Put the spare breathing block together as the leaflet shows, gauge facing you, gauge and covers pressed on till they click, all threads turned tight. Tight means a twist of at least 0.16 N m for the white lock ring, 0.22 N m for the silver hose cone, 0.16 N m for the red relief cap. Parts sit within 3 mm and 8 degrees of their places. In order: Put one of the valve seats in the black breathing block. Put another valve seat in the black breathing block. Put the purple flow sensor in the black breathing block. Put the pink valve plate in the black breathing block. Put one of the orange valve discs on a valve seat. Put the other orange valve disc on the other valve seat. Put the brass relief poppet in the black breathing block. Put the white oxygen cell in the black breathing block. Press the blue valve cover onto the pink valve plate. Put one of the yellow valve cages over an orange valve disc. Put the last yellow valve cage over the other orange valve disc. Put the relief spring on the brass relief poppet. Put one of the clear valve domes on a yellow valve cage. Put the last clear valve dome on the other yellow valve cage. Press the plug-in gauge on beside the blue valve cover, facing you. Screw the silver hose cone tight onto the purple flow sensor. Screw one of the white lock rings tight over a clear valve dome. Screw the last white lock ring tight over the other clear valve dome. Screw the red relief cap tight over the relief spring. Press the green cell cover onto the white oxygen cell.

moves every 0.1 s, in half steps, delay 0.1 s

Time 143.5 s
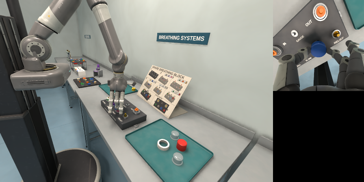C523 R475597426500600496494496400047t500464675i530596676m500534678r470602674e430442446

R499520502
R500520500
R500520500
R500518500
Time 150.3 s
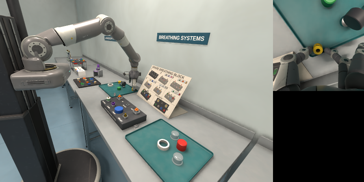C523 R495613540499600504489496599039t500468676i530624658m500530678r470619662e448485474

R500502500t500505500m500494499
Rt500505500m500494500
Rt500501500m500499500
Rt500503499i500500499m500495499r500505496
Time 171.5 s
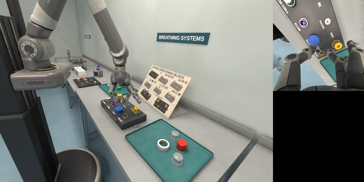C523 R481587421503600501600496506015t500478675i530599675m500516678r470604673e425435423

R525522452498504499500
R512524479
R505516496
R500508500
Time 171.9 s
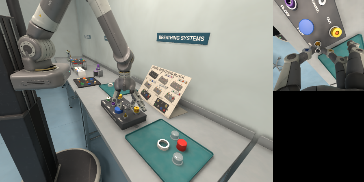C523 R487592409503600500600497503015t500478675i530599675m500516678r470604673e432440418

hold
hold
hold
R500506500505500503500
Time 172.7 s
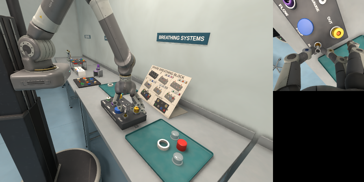C523 R487595409501600504600499503015t500478675i530599675m500516678r470604673e435442415

R500522500
R500518500
R500512500
R500506500
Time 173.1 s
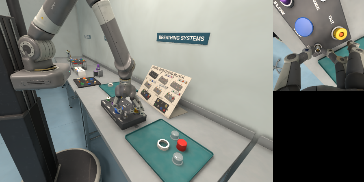C523 R487600409501600504600499503015t500478675i530599675m500516678r470604673e438445414

hold
hold
hold
R499500502t500505499m500495499
R500502500t500502500m500498500r500501499
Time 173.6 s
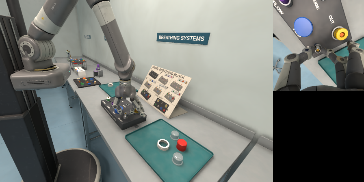C523 R487601409501600504600499503015t500478675i530599675m500516678r470604673e438445414

R500502500t500499500m500501500r500501500
R500498500t500497500m500502500r500501500
R500484500t500496500m500503500
R502468497t500495500m500504500
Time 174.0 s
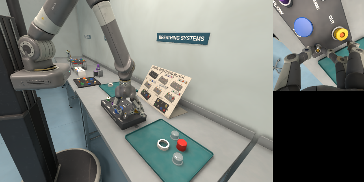C523 R487601409501600504600499503018t500477676i530599675m500518678r470604673e438445414

R522462478t500488500i500512492m500513500r500509494
R545464454t500487500i500518488m500516500r500515489
R564478437500500500500t500490500i500519487r500512491
R571490428t500495500i500514490r500506495
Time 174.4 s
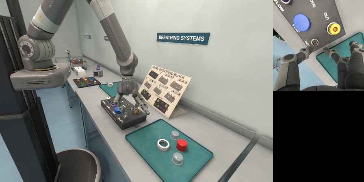C523 R492593405502600503600498503039t500467676i530609669m500529678r470611668e435443412

R573496424498500499500i500508493r500505496
R572500426i500505496
R572502426r500513489
R572504426497502498500
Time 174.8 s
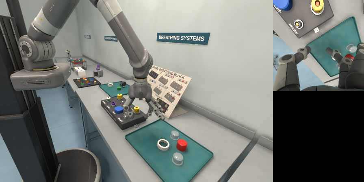C523 R508592389501600503600498503050t500462676i530623659m500536678r470614666e442450405

R574506427r500509492
R573508429
R572510426
R572512426498500496500
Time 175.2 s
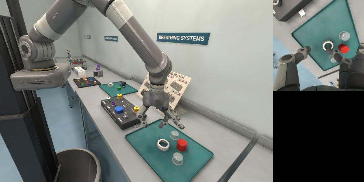C523 R524593373502600502600498502050t500462676i530624657m500536678r470623659e451462398

R571516428
R570520430
R564528437
R551532446498500496500
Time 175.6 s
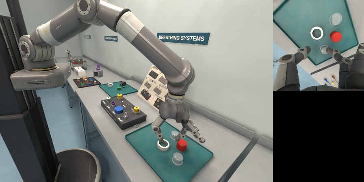C523 R540596357502600501600498502050t500462676i530624657m500536678r470623659e459481390

R531532470
R513526489
R504518498
R503508499
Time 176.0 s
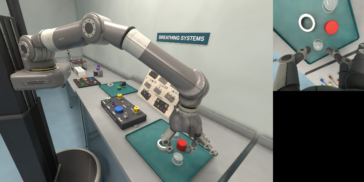C523 R548604349503600500600497502050t500462676i530624657m500536678r470623659e463497386

hold
hold
hold
hold
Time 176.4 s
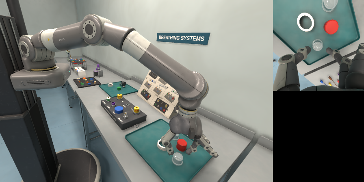C523 R548604349504600500600496502050t500462676i530624657m500536678r470623659e463497386

R499508502
R499518502
R499530502
R500534500
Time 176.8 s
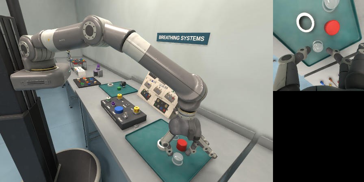C523 R548607349504600500600496502050t500462676i530624657m500536678r470623659e463498386

R498530499
R498518499
R500506500
R500502500
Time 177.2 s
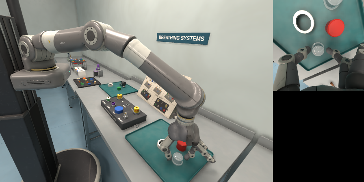C523 R548613349504600500600496502050t500462676i530624657m500536678r470623659e463502385

hold
hold
R500500500t500504500m500495500r500502498
R500502500t500505500m500494500
Rt500505500m500494500
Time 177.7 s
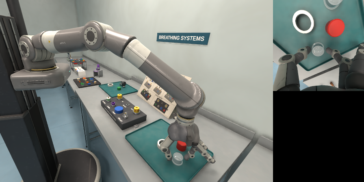C523 R548613349504600500600496502047t500464676i530624657m500534678r470622659e463502385

Rt500505500m500494500
Rt500505500m500494500
Rt500501500m500498500
Rt500502499m500495498
R500496500t500505498i500497503m500490496r500499500
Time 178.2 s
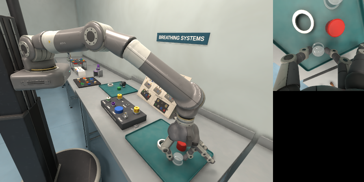C523 R548613349504600500600496502038t500468676i530624657m500529679r470622660e463502385

R500482500t500508498i500493506m500487496r500495504
R497466505i500492506m500489497r500492506
R486444524t500509498i500492506r500494505
R473430547t500508498i500492506r500496503
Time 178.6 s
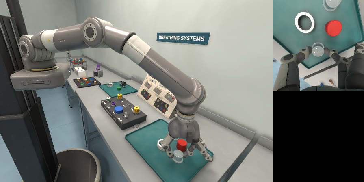C523 R547608350504600500600496502036t500468676i530617663m500527678r470611668e463499386

R462434566i500492505
R454448580i500492505r500498501
R449462586i500492505
R447468589i500492505
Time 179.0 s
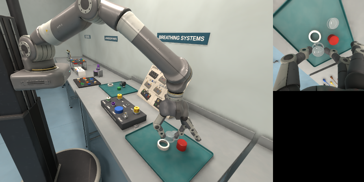C523 R539595365505600500600495502035t500468676i530607670m500527678r470608670e458476394

R446474591i500492505r500497502
R448478590i500494503r500495503
R448482590
R446484591
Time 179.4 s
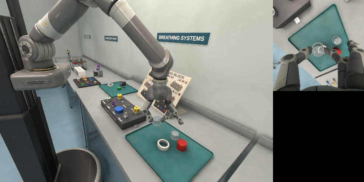C523 R527589385505600500600495502035t500468676i530599675m500527678r470605672e450460404

R446488591i500497501r500498501
R447492592
R447494592
R446498591i500499500r500498501
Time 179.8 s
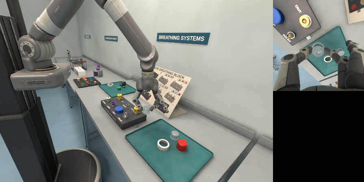C523 R514587405504600500600496502035t500468676i530595676m500527678r470602673e443449415

R450502584
R458508573
R473514547
R486518524
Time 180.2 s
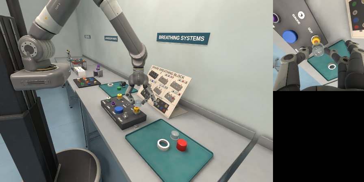C523 R504588422504600500600496502035t500468676i530595676m500527678r470601674e437444424

R495514509
R499508502
hold
hold
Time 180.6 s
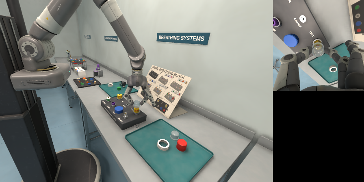C523 R503591424504600500600496502035t500468676i530595676m500527678r470601674e438445426

hold
R500508500502500501500
R500516500
R501520498501500503500
R500522500
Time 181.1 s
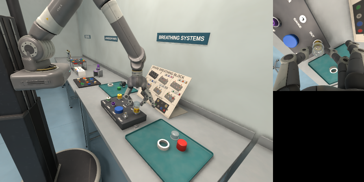C523 R503593424503600501600497502035t500468676i530595676m500527678r470601674e439446425

R498524499
R498524499
R500520500
R500514500
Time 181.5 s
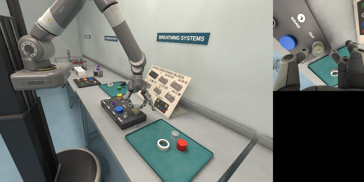C523 R503598424502600501600498502035t500468676i530595676m500527678r470601674e443449425

R500506500
hold
hold
R500500500t500504499m500494499
R500502500t500501500m500499500
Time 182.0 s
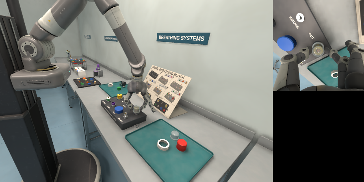C523 R503600424502600501600498502035t500468676i530595676m500527678r470601674e444450425

Rt500498500m500501500
R500498500t500497500m500503500
R500482500t500496500m500504500
R504464498t500494500i500509496m500507500r500507496
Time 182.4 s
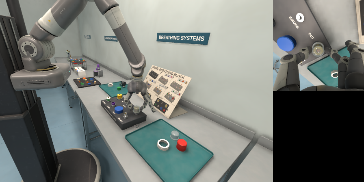C523 R503599424502600501600498502040t500466676i530595676m500530678r470601674e443449425

R523452483t500496500i500519490r500514491
R546452464i500520488r500518487
R569468445500500500500i500516489r500515488
R582490434i500512491r500511492
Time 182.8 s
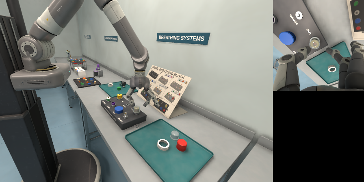C523 R508590420503600501600497502050t500462676i530611668m500536678r470613667e441447423

R588502431i500509493r500507495
R588506431
R585512431499500497500r500501499
R584516433i500501499
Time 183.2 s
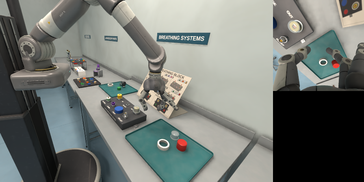C523 R527589405502600501600498502051t500462676i530623658m500536678r470625657e450457416

R586522434i500501499r500502498
R583528435
R572538442
R559546453
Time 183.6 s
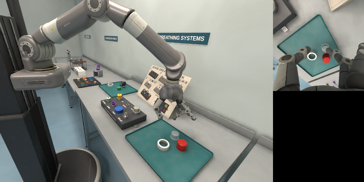C523 R546594391502600501600498502051t500462676i530624657m500536678r470622659e461475408

R537544473498500496500
R514534492r500503497
R504518500
R501508503
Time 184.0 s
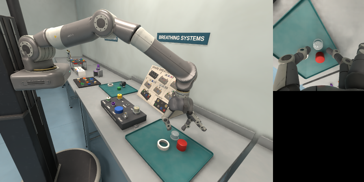C523 R554603384503600500600497502051t500462676i530625657m500536678r470623659e466490404

R500504500
hold
hold
hold
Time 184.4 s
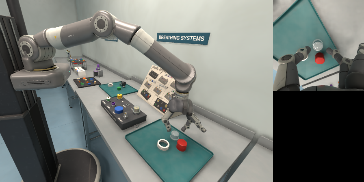C523 R554604384504600500600496502051t500462676i530625657m500536678r470622659e466491404

R499510502
R499520502
R500530500
R503534499
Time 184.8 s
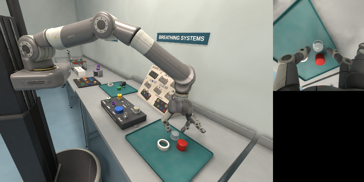C523 R554607384503600500600497502051t500462676i530625657m500536678r470622659e466492404

R500528500
R500518500
hold
hold
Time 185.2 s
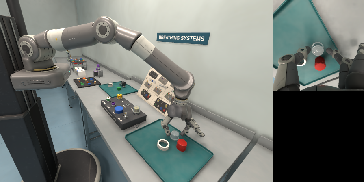C523 R555612384504600500600496502051t500462676i530625657m500536678r470622659e468496404

R500500500
hold
Rt500504500m500495500r500503498
Rt500505500
R500502500t500505500m500494500
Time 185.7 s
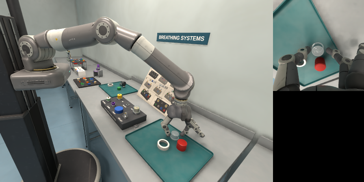C523 R554613384504600500600496502045t500464676i530625657m500533678r470623658e468496404

Rt500505500m500494500
Rt500505500m500494500
Rt500505500m500494500
Rt500502500m500497499
Rt500504498i500496503m500492497r500496503
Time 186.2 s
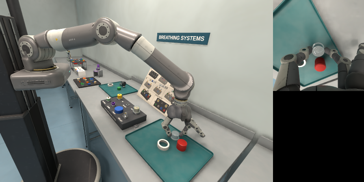C523 R555613384504600500600496502037t500468676i530625657m500528679r470625657e468496404

R500496500t500507498i500493506m500488496r500493506
R499484502i500493506m500488496r500492506
R495468504t500508498i500492506m500488497r500492506
R483450522i500492506r500492506
